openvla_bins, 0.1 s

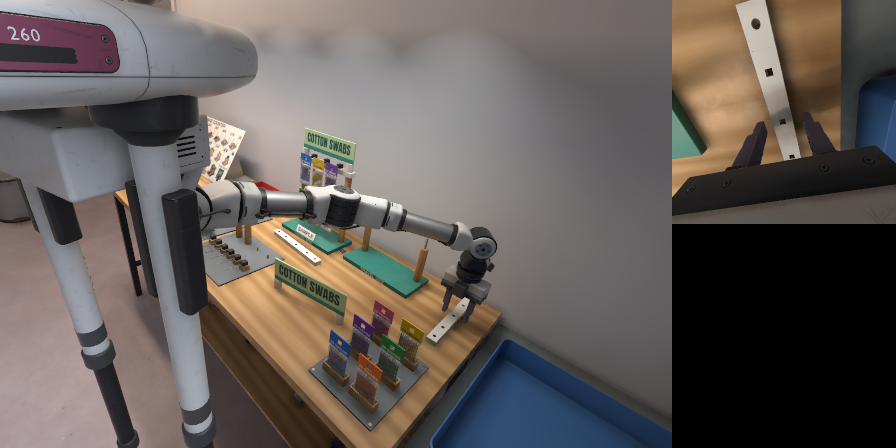R 333 246 909, -12 89 44, 73 38 -58, 50. Base. Camera 1404, 10 -89 -45

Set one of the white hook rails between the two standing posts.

128 132 130 128 128 128 115 128 128 128
